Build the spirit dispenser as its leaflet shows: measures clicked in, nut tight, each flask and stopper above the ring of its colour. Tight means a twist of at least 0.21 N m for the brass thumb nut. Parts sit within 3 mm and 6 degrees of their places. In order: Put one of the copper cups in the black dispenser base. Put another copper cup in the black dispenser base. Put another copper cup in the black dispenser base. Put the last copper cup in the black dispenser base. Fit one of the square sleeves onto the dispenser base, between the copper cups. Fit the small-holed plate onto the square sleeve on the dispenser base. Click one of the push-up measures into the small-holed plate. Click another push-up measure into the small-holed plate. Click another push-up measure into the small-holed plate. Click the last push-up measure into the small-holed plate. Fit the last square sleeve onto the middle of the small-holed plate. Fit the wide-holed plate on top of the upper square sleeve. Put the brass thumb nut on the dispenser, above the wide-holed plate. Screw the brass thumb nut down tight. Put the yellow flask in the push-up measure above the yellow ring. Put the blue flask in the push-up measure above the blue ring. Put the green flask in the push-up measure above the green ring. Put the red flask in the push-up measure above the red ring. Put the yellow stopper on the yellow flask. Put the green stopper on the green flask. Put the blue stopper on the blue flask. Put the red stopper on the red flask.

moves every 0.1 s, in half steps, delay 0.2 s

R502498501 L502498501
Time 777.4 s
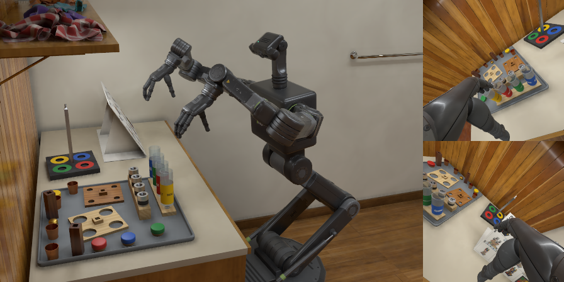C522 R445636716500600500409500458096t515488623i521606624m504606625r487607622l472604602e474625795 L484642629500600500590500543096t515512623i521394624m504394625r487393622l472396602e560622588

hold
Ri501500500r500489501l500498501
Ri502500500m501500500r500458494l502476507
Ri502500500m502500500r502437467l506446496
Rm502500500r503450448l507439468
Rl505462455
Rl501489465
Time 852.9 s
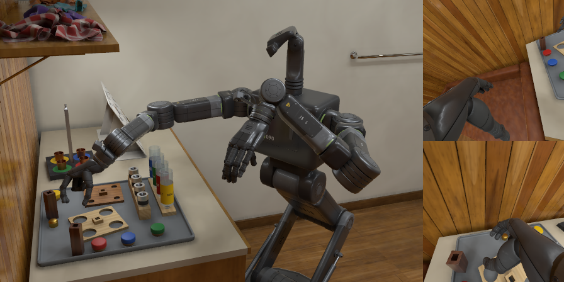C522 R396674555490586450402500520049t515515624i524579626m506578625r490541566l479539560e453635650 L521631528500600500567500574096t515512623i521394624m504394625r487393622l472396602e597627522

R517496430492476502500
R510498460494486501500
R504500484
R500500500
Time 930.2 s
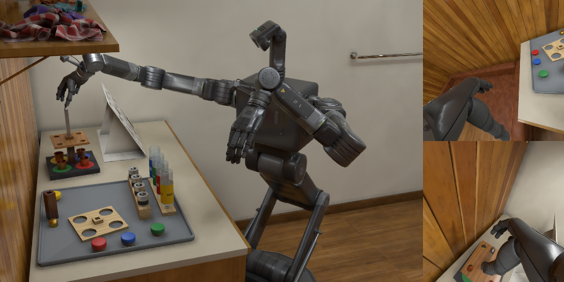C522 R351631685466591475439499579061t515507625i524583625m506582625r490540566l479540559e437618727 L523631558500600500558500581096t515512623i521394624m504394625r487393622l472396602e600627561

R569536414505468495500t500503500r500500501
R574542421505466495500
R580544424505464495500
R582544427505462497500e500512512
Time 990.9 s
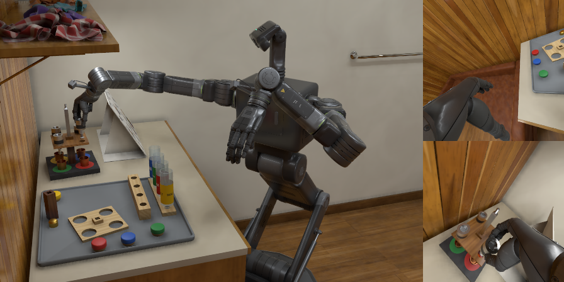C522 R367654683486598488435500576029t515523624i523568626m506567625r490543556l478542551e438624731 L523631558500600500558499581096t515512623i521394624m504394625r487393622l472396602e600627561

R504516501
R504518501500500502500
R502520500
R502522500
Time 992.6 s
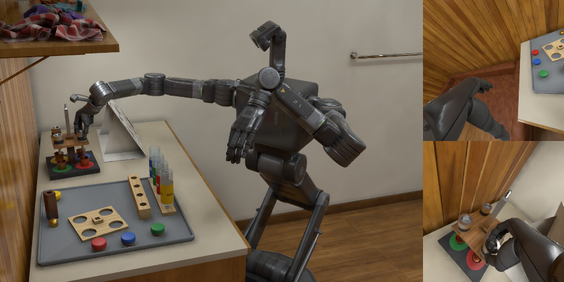C522 R367668683485598489435499576029t515524624i524568626m506567625r490543556l478542551e438628733 L523631558500600500558500581096t515512623i521394624m504394625r487393622l472396602e600627561

R504520501
R502524502502500500500
R502528502
R500530500t506542482i496478492m500480491
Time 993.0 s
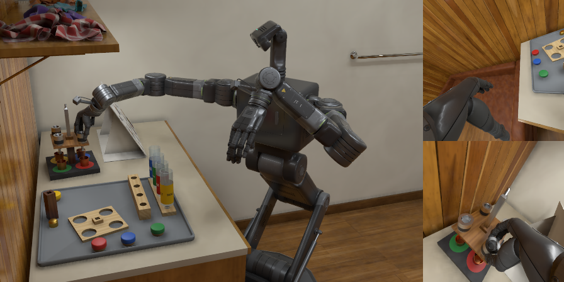C522 R367669683480597490436495576028t514524624i525567625m505566625r490543556l478542551e438628733 L523631558500600500558500581096t515512623i521394624m504394625r487393622l472396602e600627561

hold
hold
R500520502
R500510502
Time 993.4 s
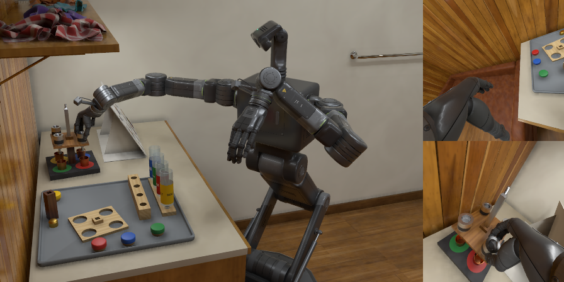C522 R367669683479597490436494576028t514525624i525568625m504567625r490543556l478542551e438628733 L524631558500600500558500581096t515512623i521394624m504394625r487393622l472396602e600627561

R497500504500500490500
R497490504498500487500
R497480504498502489500
R502476502
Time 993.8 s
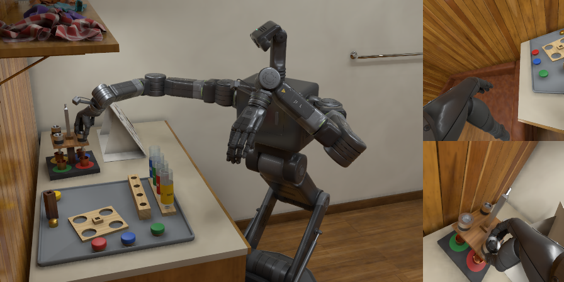C522 R367669683483598489435497576028t514524624i524568625m504566625r490543556l478542551e438628733 L523631558500600500558500581096t515512623i521394624m504394625r487393622l472396602e600627561

R504480501
R504484501500500502500
hold
hold
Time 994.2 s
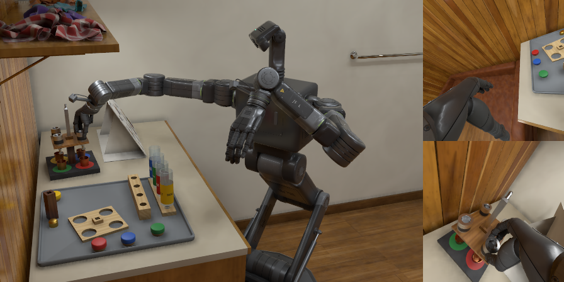C522 R367667683487599489435500576028t514525624i524568626m504566625r490543556l478542551e438627732 L522631558500600500558499581096t515512623i521394624m504394625r487393622l472396602e600627561

hold
R504496501
R504504501
R504506501
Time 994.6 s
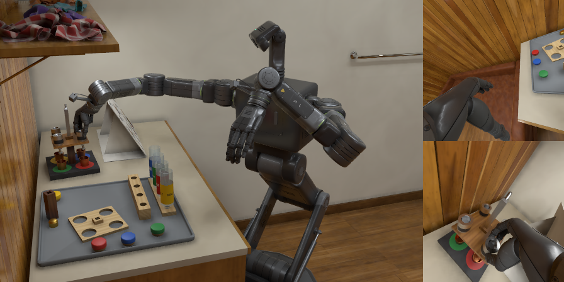C522 R367667683487598488435500576027t514525624i524569626m503566625r490543556l478542551e438627732 L523631558500600500558500581096t515512623i521394624m504394625r487393622l472396602e601627561

hold
hold
hold
hold
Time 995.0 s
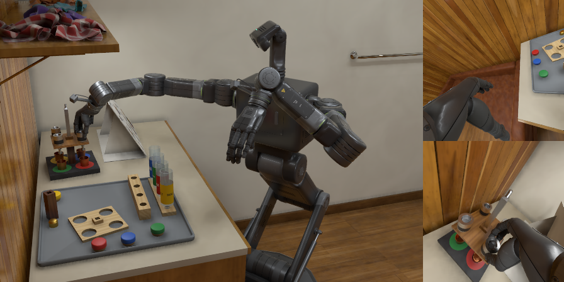C522 R367668683486598489435500576027t514525624i524568626m503566625r490543556l478542551e438628732 L523631558500600501558499581096t515512623i521394624m504394625r487393622l472396602e600627561

hold
Rt504532489i498482495m502484494
R502498502500498500500t501511498i499494499m501495499
R502496502t500499500i500501500m499500500
R502496500i499502500m499501500
Rt500499500i500502500m499502500
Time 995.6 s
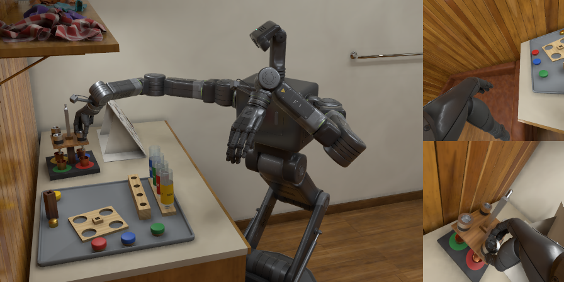C522 R367668683486598489435500576029t515523624i525568626m504566626r490543556l478542551e438628732 L523631558500600500558500581096t515512623i521394624m504394625r487393622l472396602e600627561

R504494499i500502500m500503500
Rt500495500i500505500m500506500r500499501l500499501
Rt500491499i500510499m501511499r500500503
Ri499509500m502510500r500499504l501498505
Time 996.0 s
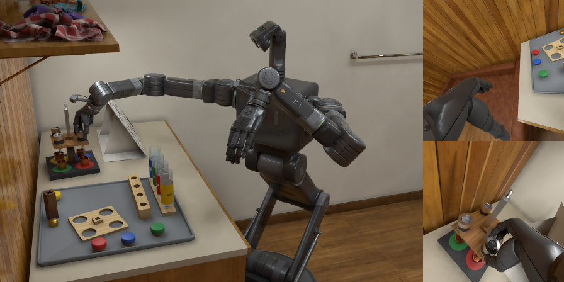C522 R367667683486598489435500576034t514521625i524571626m503569626r490543556l478542551e438628732 L523631558500600500558499581096t515512623i521394624m504394625r487393622l472396602e600627561

R502496500t501495500m502507500r500498507l501499504
Rm502503500r500499504l501498504
R502482500500500502500t501502501i500498500m501499500r500501503l500499504
R504458501r500500502
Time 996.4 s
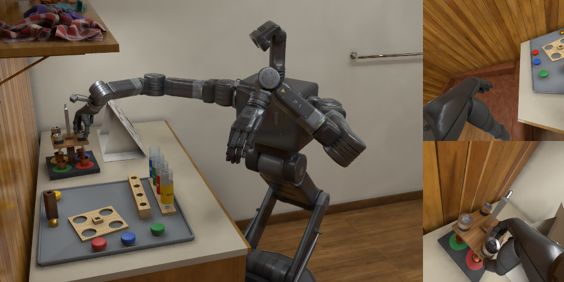C522 R367667683486598489435500576053t515512624i523581626m505580626r490541562l479540555e438628732 L523631558500600500558500581096t515512623i521394624m504394625r487393622l472396602e600627561

R511444482495500507500t500503500
R525446449485498516500e497486493
R532462418480496523500r500499501l501500501
R531478404478496525500i500499500
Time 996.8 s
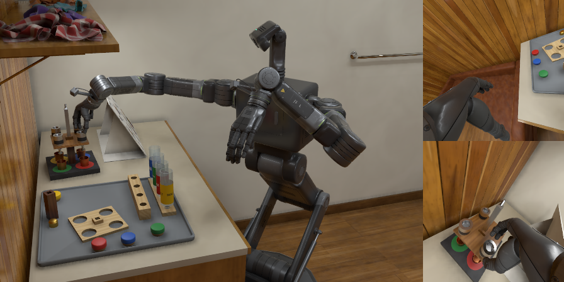C522 R368660681483598486435500576049t515515625i524579626m506579626r490541565l478539559e438627732 L523631558500600500558500581096t515512623i521394624m504394625r487393622l472396602e600627561

R524494397478496525500r500500501
R516504393478496523500r500500501
R506512393480496523500
R496518394480496521500e490508441
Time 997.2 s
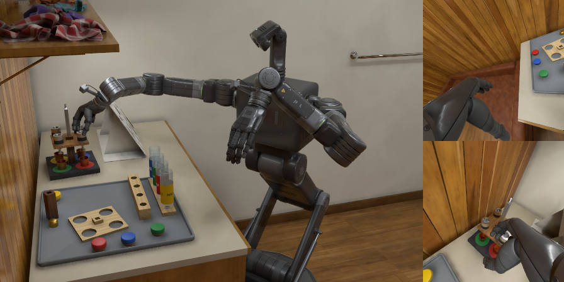C522 R372656661468590471433500574048t515516624i524578626m506579626r490540566l479538560e437626728 L523631558500600501558499581096t515512623i521394624m504394625r487393622l472396602e600627561

R489522397481496519500e491508436
R485522398482496519500
R485526398485496518500
R485526396485498516500
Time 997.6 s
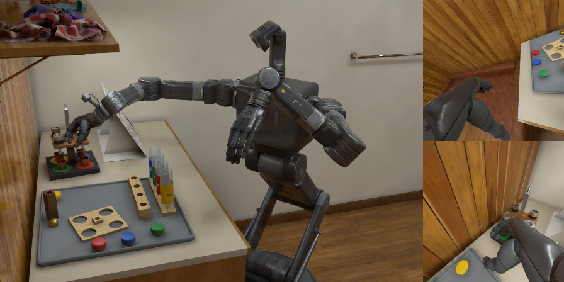C522 R370660639457580459431500572048t515516624i524578626m506579626r490540566l479539560e435628716 L523631558500600500558499581096t515512623i521394624m504394625r487393622l472396602e600627561

R485524398485498514500
R488524394488498512500e513516403
R492522395490498510500e519514398
R496520394490498509500e529514391
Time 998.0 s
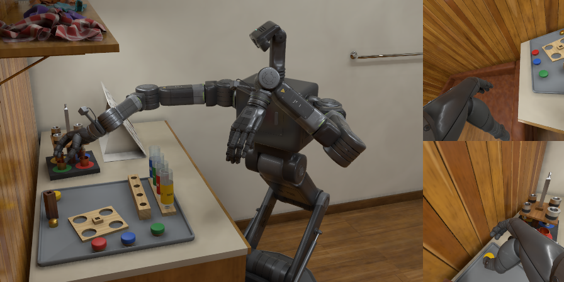C522 R366666617450571450429500571048t515516624i524578626m506579626r490540566l479539560e435632699 L523631558500600500558500581096t515512623i521394624m504394625r487393622l472396602e600627561

R499520398493500507500
R500520403495500505500
R504518419497500506500
R506516442
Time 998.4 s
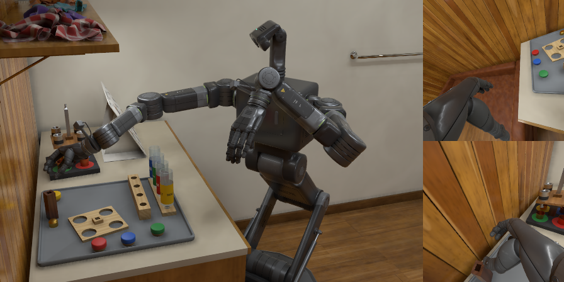C522 R365670596447565446429501570048t515516624i524578626m506579626r490540566l479539560e440635678 L523631558500600500558500581096t515512623i521394624m504394625r487393622l472396602e600626561

R505510468
R502504490
R500500500
hold
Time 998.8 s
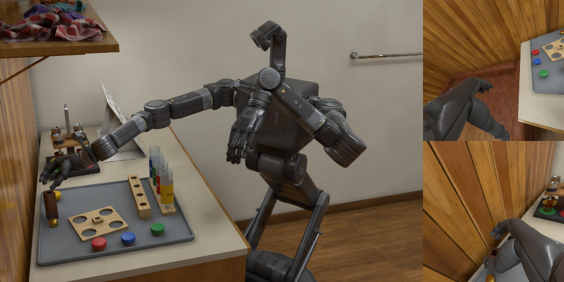C522 R365674585446564445429500570048t515516624i524578626m506579626r490540566l479539560e449638662 L523631558500600501558499581096t515512623i521394624m504394625r487393622l472396602e600626561

hold
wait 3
R501498504
hold
R501498504
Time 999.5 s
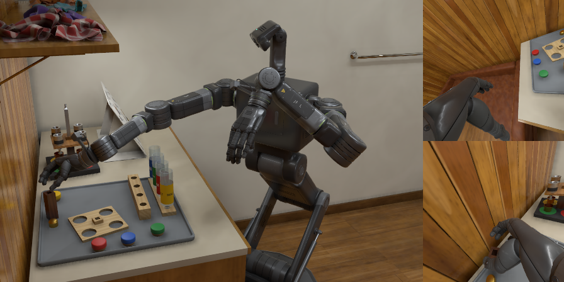C522 R365674585446564445429500570048t515516624i524578626m506579626r490540566l479539560e450638660 L523631558500600501558499581096t515512623i521394624m504394625r487393622l472396602e600626561

hold
hold
R505514505t500501500i500499500m500499500
R505530505t501511499i500494499m500494499r500500499l500501499
R505542505t500502500i500497500m500498500r499500500l500501500
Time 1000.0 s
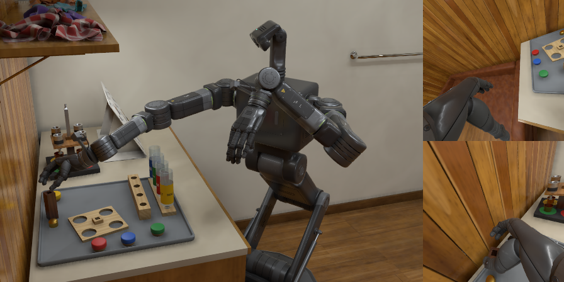C522 R365674585446564445429500570048t515516624i524578626m506579626r490540566l479539560e450638661 L523631558500600501558499581096t515512623i521394624m504394625r487393622l472396602e600626561

R504540501t500509499i500494499m500495499r500500499l500500499
R504534503t499497500i500501500m501500500r500500501l500500501
R504524501
hold
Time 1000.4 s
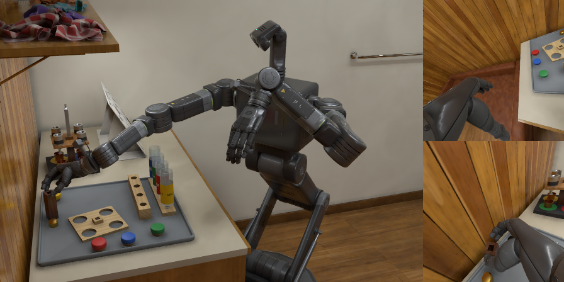C522 R365682585446564445429500570038t516521624i524574625m506575625r490540566l479539559e451642660 L523631558500600501558499581096t515512623i521394624m504394625r487393622l472396602e600626561

R504502503m500501500
R501496504
hold
hold
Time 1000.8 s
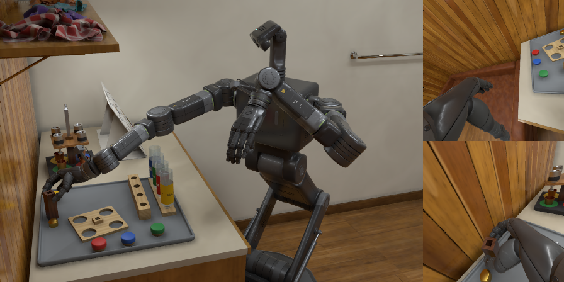C522 R366685585446564445429500570041t515519624i524575625m507575625r490540567l479539560e452644659 L523631558500600501558499581096t515512623i521394624m504394625r487393622l472396602e600626561

Rt500504500i500495500m500496500
hold
Rt500504500i500495500m500496500
Rt500503500i500495500m500496500
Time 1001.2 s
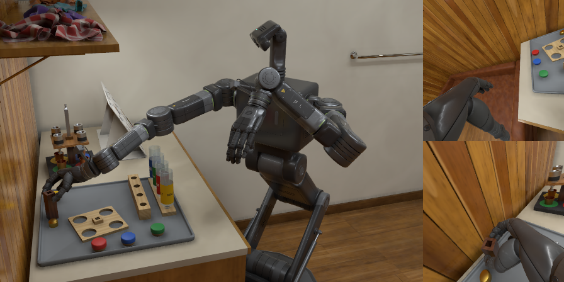C522 R365685585446564445429500570035t515522624i524571625m507572625r490540567l479539560e452644659 L523631558500600501558499581096t515512623i521394624m504394625r487393622l472396602e600626561

Rt500503500i500496500m500496500
Rt500503500i500495500m500496500
Rt500499500i500495500m500496500
Ri500501500m500496500
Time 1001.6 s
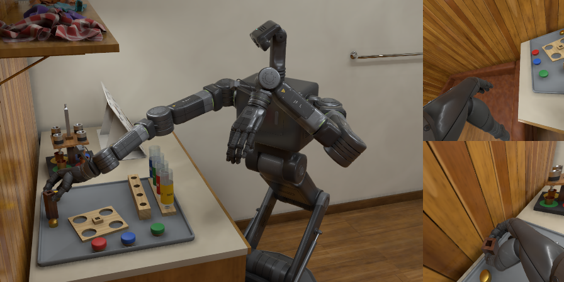C522 R365685585446564445429500570029t515524624i524567625m507568625r490540567l479539560e452644659 L523631558500600501558499581096t515512623i521394624m504394625r487393622l472396602e600626561

Ri500501500m500495500
Rt500502500i500498500m499500500
Rt501511499i499493499m499498499r500500498l500500498
Rt502519496i499490497m499494497r500500497
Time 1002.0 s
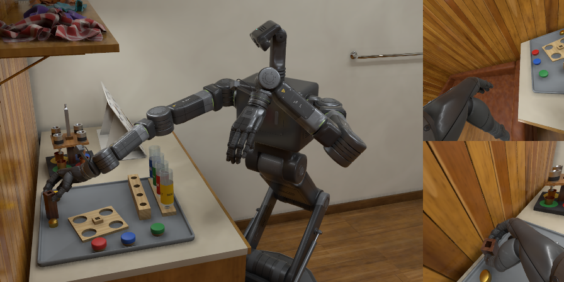C522 R365685585446564445429500570029t515522624i524567626m507565625r490540567l479539560e452644659 L523631558500600501558500581096t515512623i521394624m504394625r487393622l472396602e600626561

Rt502522494i499489496m500491496r500500497l501500497
Rm500491496r500500497l501501497
Rt502522494i498487497m500489497r500500497
Rr500500497l501500498
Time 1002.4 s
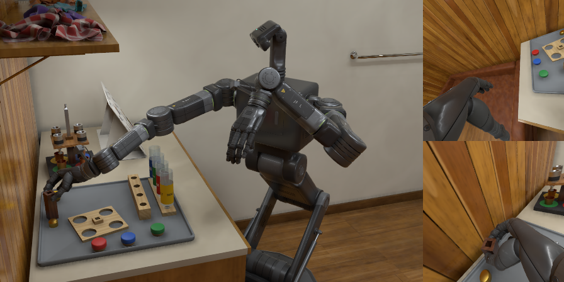C522 R365685585446564445429500570025t515525624i524564625m506565625r490540564l479539557e452644659 L523631558500600501558499581096t515512623i521394624m504394625r487393622l472396602e600626561

Rm499489496r500500497l500500498
hold
Ri498488496r500501497l500500498
R502492502
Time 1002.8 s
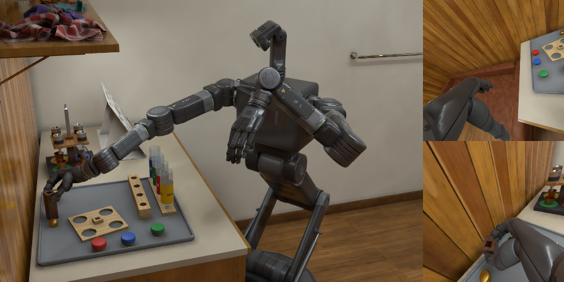C522 R365685585446564445429500570024t515525624i524564626m506564625r490540560l479540554e452644659 L523631558500600500558500581096t515512623i521394624m504394625r487393622l472396602e600626561

R503470505m500490496r500501498l500501498
R502442513500502500500
R501424543500508500500e458460556
R500422573500512500500r499501499l500501499
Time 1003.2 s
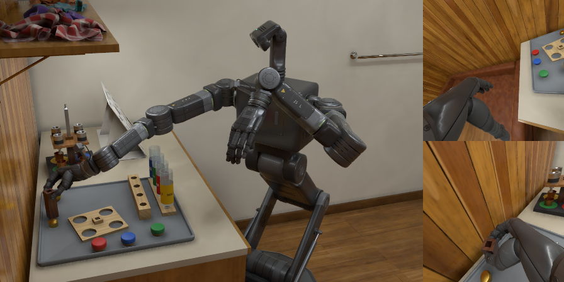C522 R365682586446564445429500570024t515524624i524564626m506564625r490541557l479541552e451643660 L523631558500600501558499581096t515512623i521394624m504394625r487393622l472396602e600626561

R496424597500514500500
R495424599500514500500
R494426596500514500500
R492424594500512500500
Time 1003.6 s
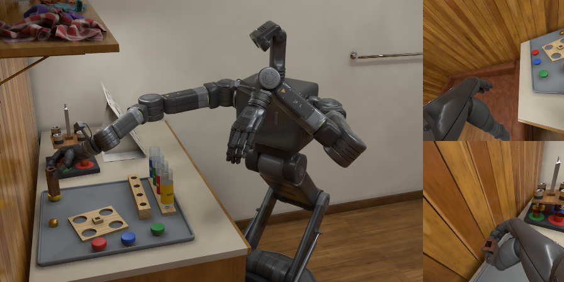C522 R365667600442564450435500576024t515524624i524564626m506564625r490542556l478542551e441635675 L523631558500600501558500581096t515512623i521394624m504394625r487393622l472396602e600627561

R486422593500512500500e482464572
R484418593500512500500
R484420593500512500500
R484422595500512500500
